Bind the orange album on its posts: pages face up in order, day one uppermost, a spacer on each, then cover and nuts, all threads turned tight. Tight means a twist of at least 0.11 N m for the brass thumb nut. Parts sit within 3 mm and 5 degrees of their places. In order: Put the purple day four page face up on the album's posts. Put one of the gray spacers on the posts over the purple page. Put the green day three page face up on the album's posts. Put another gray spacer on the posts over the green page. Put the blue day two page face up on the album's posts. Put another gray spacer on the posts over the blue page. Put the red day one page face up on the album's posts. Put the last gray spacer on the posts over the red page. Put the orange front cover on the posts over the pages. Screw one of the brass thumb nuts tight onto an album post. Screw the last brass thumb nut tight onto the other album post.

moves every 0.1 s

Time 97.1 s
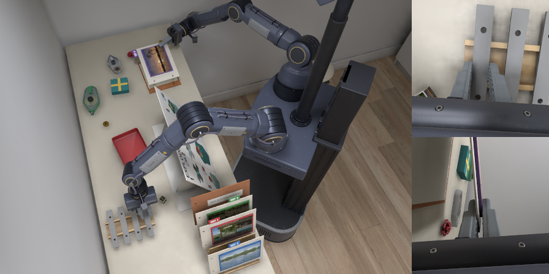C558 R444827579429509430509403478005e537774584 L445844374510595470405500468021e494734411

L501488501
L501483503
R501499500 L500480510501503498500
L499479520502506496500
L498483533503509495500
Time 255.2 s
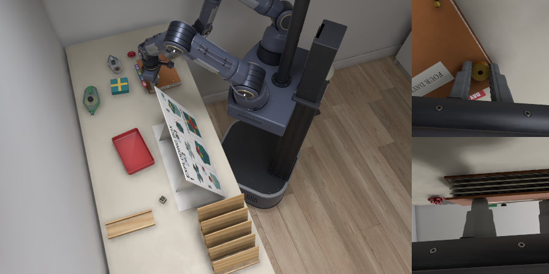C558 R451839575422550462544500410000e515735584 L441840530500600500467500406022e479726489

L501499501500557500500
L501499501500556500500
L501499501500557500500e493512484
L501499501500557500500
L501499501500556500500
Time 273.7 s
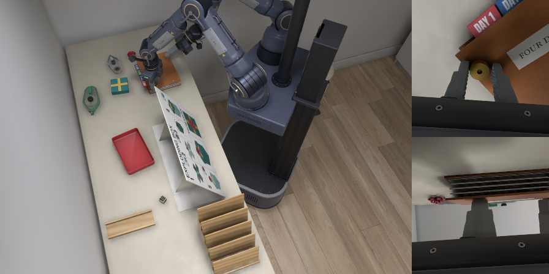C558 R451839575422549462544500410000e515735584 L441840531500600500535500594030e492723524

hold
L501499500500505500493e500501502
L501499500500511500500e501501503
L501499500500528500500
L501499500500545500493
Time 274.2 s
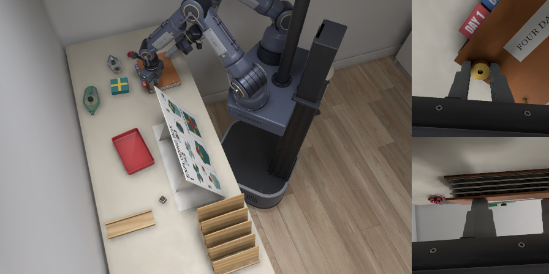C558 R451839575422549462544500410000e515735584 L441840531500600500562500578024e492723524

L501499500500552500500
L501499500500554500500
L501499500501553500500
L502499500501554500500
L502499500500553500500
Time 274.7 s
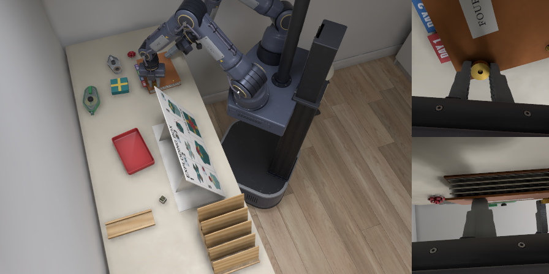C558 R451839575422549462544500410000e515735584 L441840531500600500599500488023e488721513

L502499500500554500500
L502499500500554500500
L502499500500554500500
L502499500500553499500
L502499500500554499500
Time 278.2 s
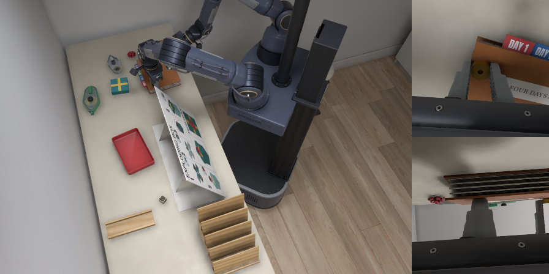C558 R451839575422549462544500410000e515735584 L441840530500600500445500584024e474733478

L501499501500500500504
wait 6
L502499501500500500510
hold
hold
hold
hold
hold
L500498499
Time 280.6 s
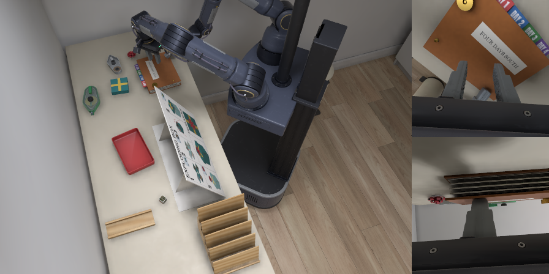C558 R451839575422549462544500410000e515735584 L442819553513599503411510544034e476730492

L502490548498468494500
L502501547497468496500
L502511547496467498500
L501518546495467501500
L500521546495468504500
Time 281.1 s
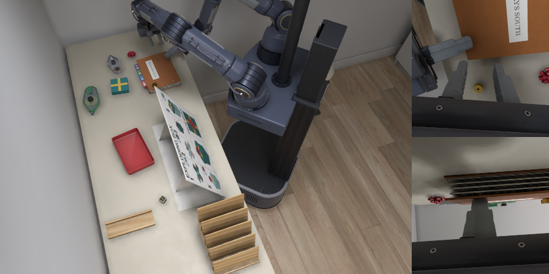C558 R451839575422549462544500410000e515735584 L442821579516599506403517482034e475738514

L499522545495468505500
L499523545495467506500
L499521541495470507500
L499518535496474506500
L499514527497479505500
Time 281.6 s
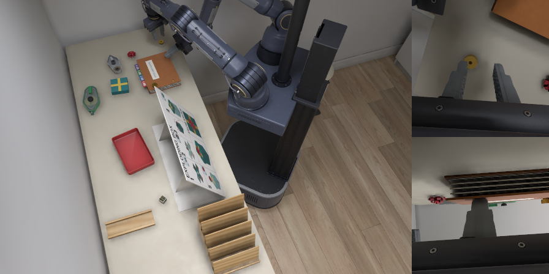C558 R451839575422549462544500410000e515735584 L441833603504600502427504431034e481751539

L499509517498486503500
L500504509499493502500
hold
L501500500
hold
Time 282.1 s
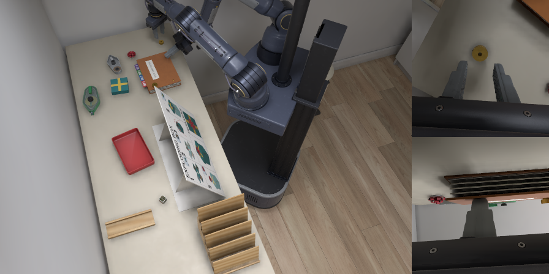C558 R451839575422549462544500410000e515735584 L441836608500600500437500422034e483757545

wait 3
L500499498
hold
L501499498500499500500
hold
hold
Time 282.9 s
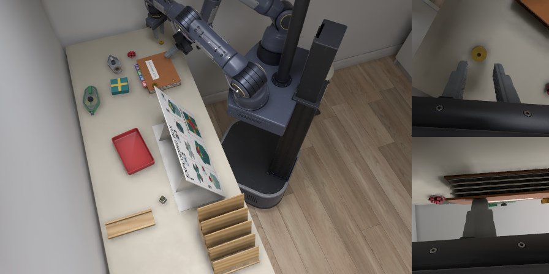C558 R451839575422549462544500410000e515735584 L441836608500600500438500422034e483757545

L501502499500500500508
L502505499
L503509499
L503513499
L503517499
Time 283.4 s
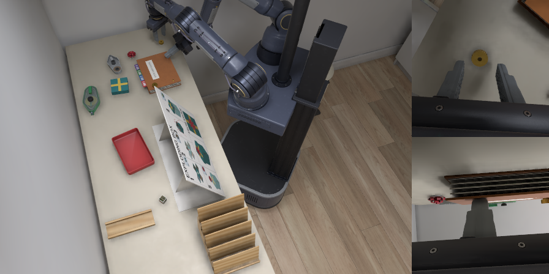C558 R451839575422549462544500410000e515735584 L442840607500600500438500422042e483758545

L502518499
L501515500
L501511500
L500506499
L500503499
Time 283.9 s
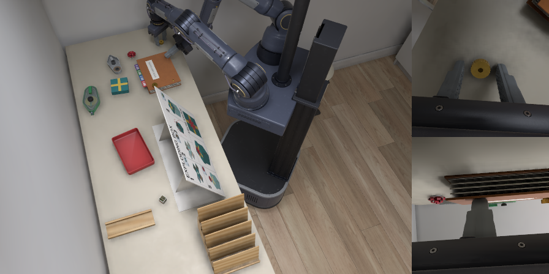C558 R451839575422549462544500410000e515735584 L442847608500600500438500422042e482762546

L501501499
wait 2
L501500499500500500460
L501500499500500500460
L501499500500500500460
hold
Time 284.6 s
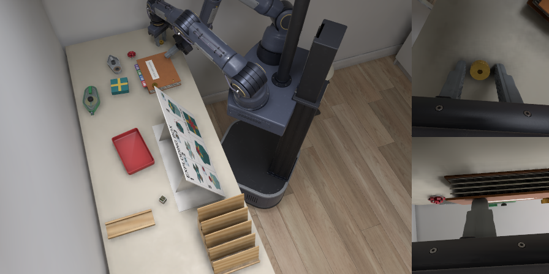C558 R451839575422549462544500410000e515735584 L442848608500600500438500422031e482762546

L501499499500500500469
hold
hold
L500496499
L500492499
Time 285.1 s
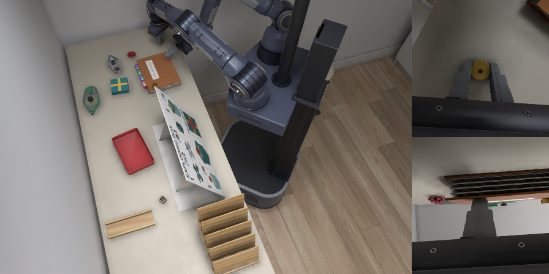C558 R451839575422549462544500410000e515735584 L442847607500600499438500422023e482762546

L501484499
L500479498500498500500
L497478494500491500500e498489492
L494482488500485500500
L490487482500477500500
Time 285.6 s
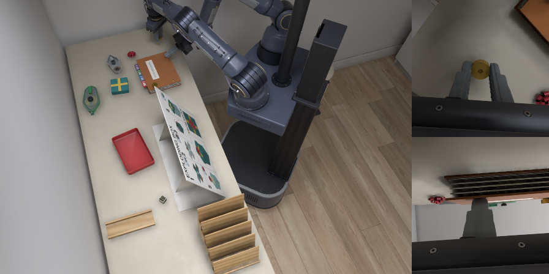C558 R451839575422549462544500410000e515735584 L440837604500600500452500412023e482756542

L488493478500471500500
L487496475500468500500
L489496474500467500500
L494494472500467500500
L501491470500467500500
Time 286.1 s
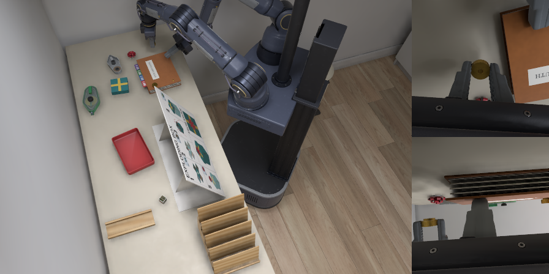C558 R451839575422549462544500410000e515735584 L434835590500600500512500401023e480746534

L510488468500467500500
L516485464500466500500
L520483463500466500500
L521484463499466500500
L522484463499466500500
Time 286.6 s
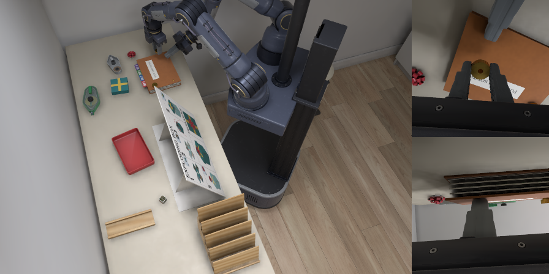C558 R451839575422549462544500410000e515735584 L444827570500600500570500428023e487727523

L522485463500466499500
L521489464500467499500
L521494463499466500500e517479481
L521502463499466500500e515484484
L521510463500466500500
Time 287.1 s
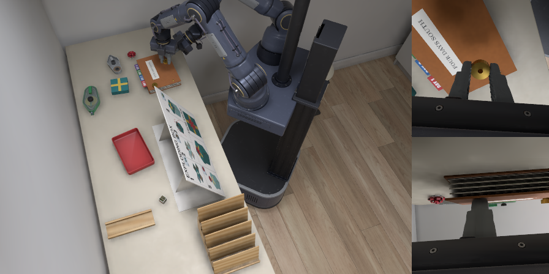C558 R451839575422549462544500410000e515735584 L455824550500600500599500485023e498713512

L520515465500468500500
L519518467500470500500
L515518474500476500500
L510517481499483500500
L506514489499490500500
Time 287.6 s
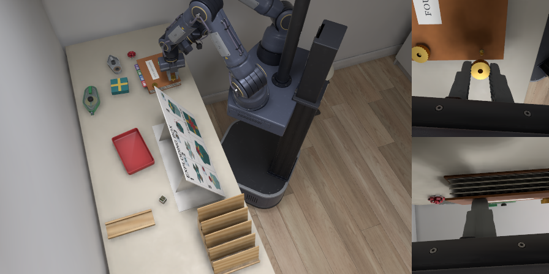C558 R451839575422549462544500410000e515735584 L463834535500600500595500530023e501711511

L503508496500496500500
L502504498
hold
L501499500500500500500
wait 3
L501499501
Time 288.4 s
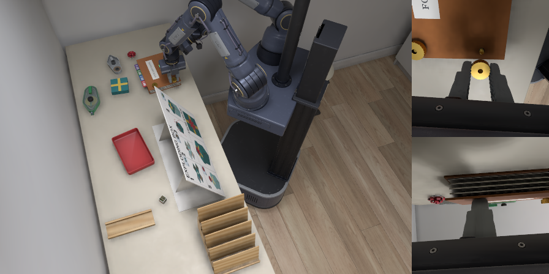C558 R451839575422549462544500410000e515735584 L463836535500600500595500533023e500712512

hold
L501500501
hold
hold
hold
L500500502
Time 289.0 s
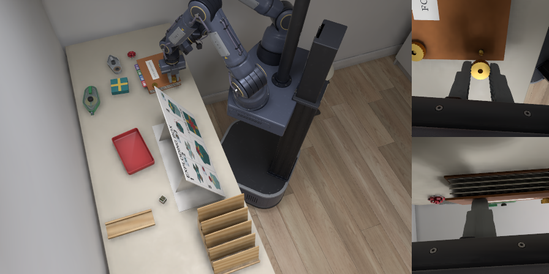C558 R451839575422549462544500410000e515735584 L463836535500600500595500533023e500712512

L499501504
L498502506
L498502508
L499502507
L500503504
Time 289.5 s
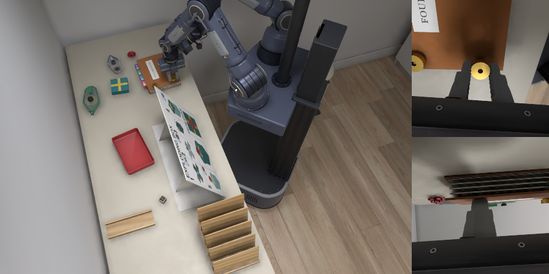C558 R451839575422549462544500410000e515735584 L462837539500600500595500532023e499713515

L500504501
L500504500
L500503500
L501502500
L501501500
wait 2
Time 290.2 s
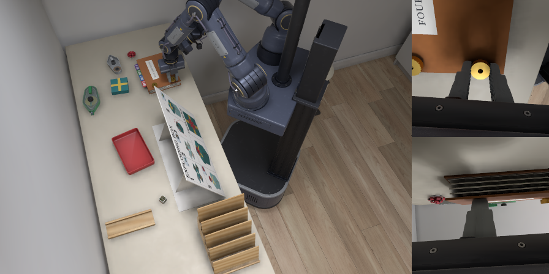C558 R451839575422549462544500410000e515735584 L462839539500600500595500533023e498715516

L501500500500524500504
L501500500500548500500
L501500500500556500500
L501500500500558500500
L501500500500557500500e485505479
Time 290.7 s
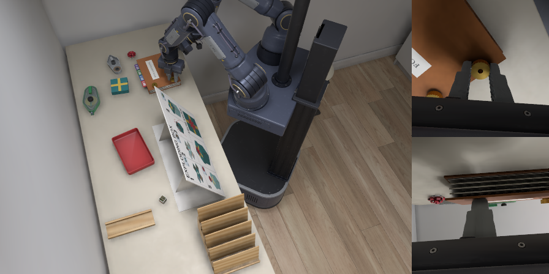C558 R451839575422549462544500410000e515735584 L462839539500600500589500455023e493715509

L501500501500557500500
L501500501500557499500
L502500501500556499500
L502500500501556500500
L502500500501557500500
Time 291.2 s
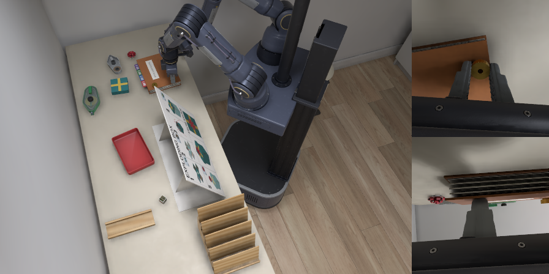C558 R451839575422549462544500410000e515735584 L461839539500600500502500400023e487718499

L502500500500557500500
L502500500500556500500
L502500500500557500500
L502500500500557500500
L502500500500556500500e489512485
